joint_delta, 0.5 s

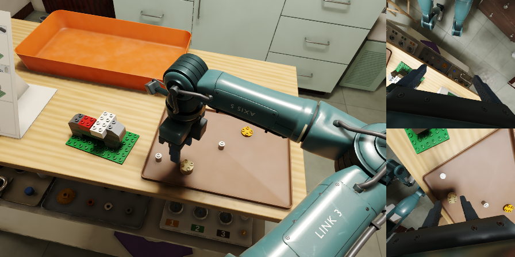R joints 113 64 -108 116 -80 88 -1, 400 -277 83, 0 0 -100, 78 -62 0, 45. L joints 121 39 -88 117 122 -98 81, 332 119 217, 0 0 -100, 0 100 0, 110. Torso joints 268. Base. Camera 57 -202 589, 61 -17 -78, -19 -98 7

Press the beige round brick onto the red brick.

R477535485521466483501500 L500500500500500500500500 B500500500
